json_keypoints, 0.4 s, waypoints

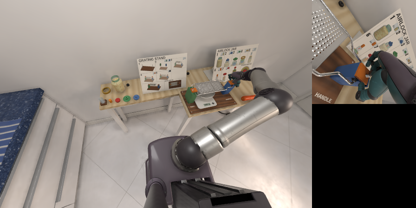R 558 -545 136, 4 -31 -95, 99 14 0, 29, tips 16 16 107, 16 77 107, 6 44 73, -10 42 63, -22 40 57. Base. Camera 11 144 778, 53 -5 -84, -10 -99 0
{"arm": {"points": [552.6, -508.0, 249.9, 533.1, -548.9, 136.1, 581.9, -542.0, 135.9], "thumb": [15.6, 16.0, 107.1], "index": [16.1, 76.9, 107.3], "middle": [6.4, 43.8, 72.9], "ring": [-10.0, 41.7, 62.9], "little": [-22.0, 39.9, 57.0]}, "base": [0.0, 0.0, 0.000]}

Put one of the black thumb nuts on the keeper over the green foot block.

{"arm": {"points": [541.9, -506.8, 257.5, 522.5, -547.7, 143.7, 571.1, -540.8, 143.5], "thumb": [15.7, 15.4, 107.0], "index": [15.6, 77.4, 107.3], "middle": [6.4, 43.8, 73.6], "ring": [-10.0, 40.7, 65.4], "little": [-21.4, 38.8, 59.2]}, "base": [0.1, -0.3, 0.000]}
